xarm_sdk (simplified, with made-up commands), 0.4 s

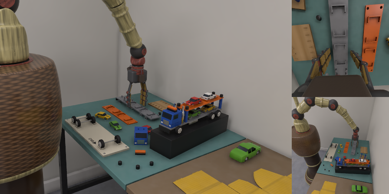R 710 35 36, -1 0 -100, -97 25 1, 74. Base. Camera -354 -944 573, 72 62 -33, 66 -75 4
arm.set_servo_cartesian([709.8, 34.5, 35.7, 179.7, -0.2, -104.2])
arm.set_gripper_position(477)
base.move(0.0, 0.0, 0.0)

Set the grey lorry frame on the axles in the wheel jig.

arm.set_servo_cartesian([709.5, 34.8, 27.2, 179.9, -0.1, -104.3])
